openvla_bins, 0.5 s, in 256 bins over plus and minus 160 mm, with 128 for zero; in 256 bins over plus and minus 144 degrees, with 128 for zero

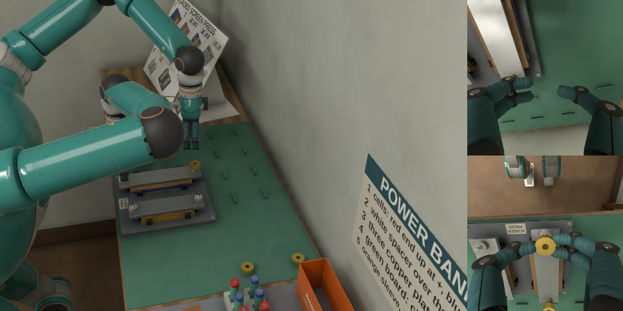R -275 44 1329, -6 82 57, -25 -56 79, 18, tips 0 -19 129, 12 17 131, -12 15 130. L -108 -35 1408, -1 82 57, 0 -57 82, 33, tips 0 26 130, 12 -24 130, -12 -24 131. Base. Camera 1690, 1 -82 -58

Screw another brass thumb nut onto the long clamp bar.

127 134 132 128 128 128 7 128 128 128 128 128 128 128 127 129 128 128 128 128 128 128 68 128 128 128 128 128 128 128 128 128 128 128 128
